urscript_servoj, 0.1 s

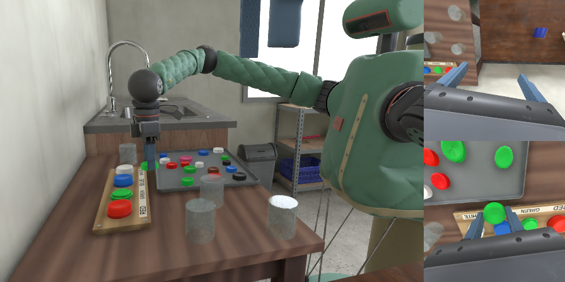R joints 108 20 -107 98 -74 78 -125, 746 67 65, -1 0 -100, -31 95 0, 46. L joints 135 78 -102 112 112 -116 38, 559 523 333, 0 0 -100, 0 100 0, 110. Torso joints 468. Camera 622 775 301, -7 -97 -24, -100 6 1
servoj([1.8914, 0.3541, -1.8588, 1.7110, -1.2904, 1.3645, -2.1761]) # right
rq_move(147) # right
servoj([2.3545, 1.3633, -1.7740, 1.9564, 1.9477, -2.0229, 0.6632]) # left
rq_move(0) # left
set_torso([0.468])

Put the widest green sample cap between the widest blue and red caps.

servoj([1.8771, 0.2620, -1.8452, 1.6009, -1.2783, 1.3712, -2.1642]) # right
rq_move(159) # right
servoj([2.3555, 1.3629, -1.7733, 1.9581, 1.9489, -2.0232, 0.6654]) # left
